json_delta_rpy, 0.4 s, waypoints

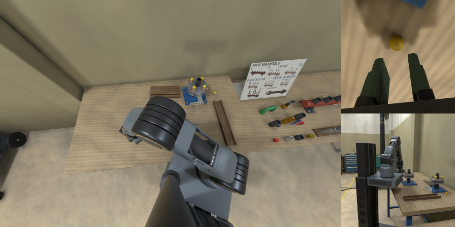R 75 434 877, 0 0 -100, -52 -86 0, 28. Base. Head 22 65. Camera -4 189 1589, 39 16 -91, 37 -93 0

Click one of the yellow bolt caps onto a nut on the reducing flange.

{"arm": {"position": {"x": 13.1, "y": -8.6, "z": -42.5}, "rotation": {"roll": -0.1, "pitch": 0.1, "yaw": 0.5}, "grip": 0.36}}
